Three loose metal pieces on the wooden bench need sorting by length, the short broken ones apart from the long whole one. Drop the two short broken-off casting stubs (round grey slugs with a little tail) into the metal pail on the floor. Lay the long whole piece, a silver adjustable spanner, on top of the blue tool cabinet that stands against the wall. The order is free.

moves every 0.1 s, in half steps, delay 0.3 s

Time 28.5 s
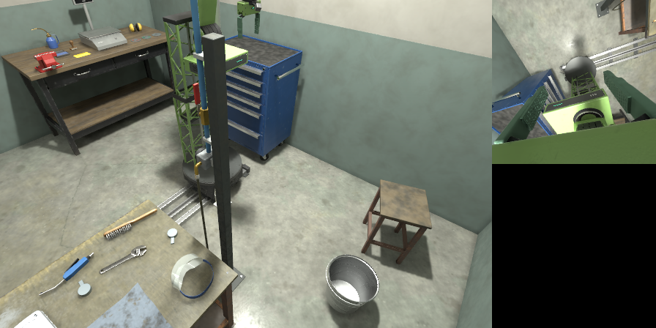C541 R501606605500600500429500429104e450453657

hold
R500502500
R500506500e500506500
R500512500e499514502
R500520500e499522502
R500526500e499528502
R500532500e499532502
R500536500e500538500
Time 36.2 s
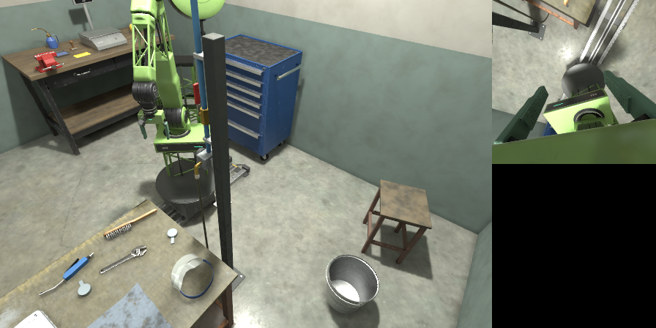C541 R381706523500600500400500506104e384553594

B509493478
B505496487
hold
hold
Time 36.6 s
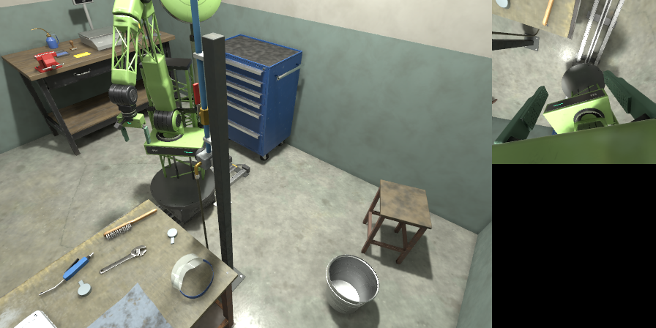C541 R365706517500600500401500517104e378553589

hold
hold
R493504468500498500500
R487510436500494500500
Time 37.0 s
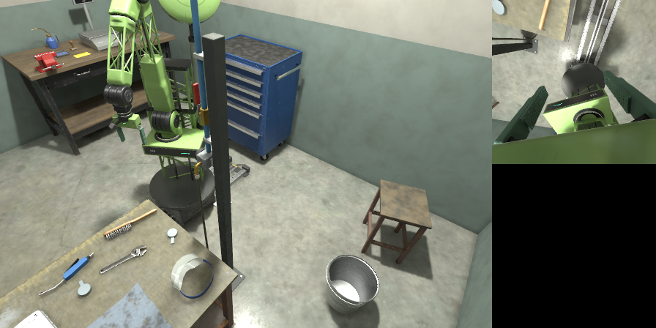C541 R362706517500600500402500519104e376553588

R481518411500492500500
R479518403500492500500
R478522396500492500500
R479524396497492501500
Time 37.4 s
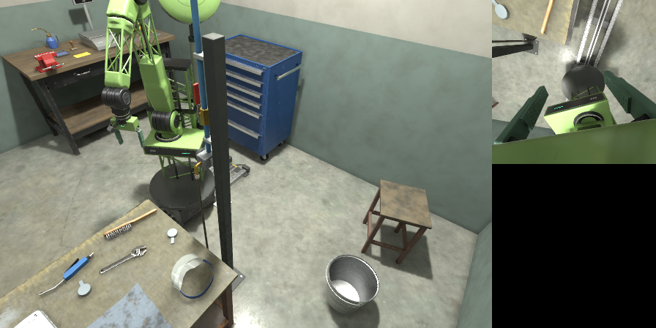C541 R360707507500600500401500516104e374554575

R479524396497492501500
R479526396500492500468
R478528396500492500500
R479528398498490499500
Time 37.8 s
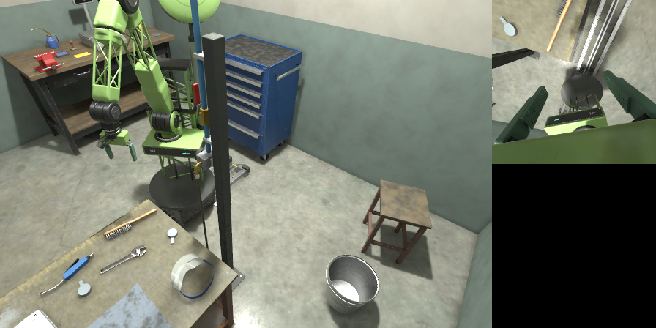C541 R356711488500600500401500511104e370557558

R479530398497490501500
R479532398497490501500
R480536399500490500500
R479538403500490500500
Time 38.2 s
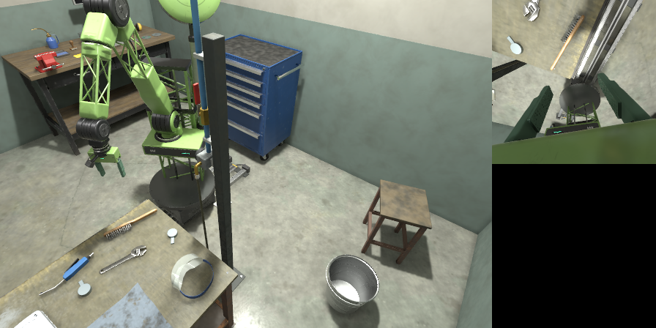C541 R351717465500600501400500504076e366565536

R480542404497490501500
R480544404497490501500
R480548404500490500500
R482548404500490500500
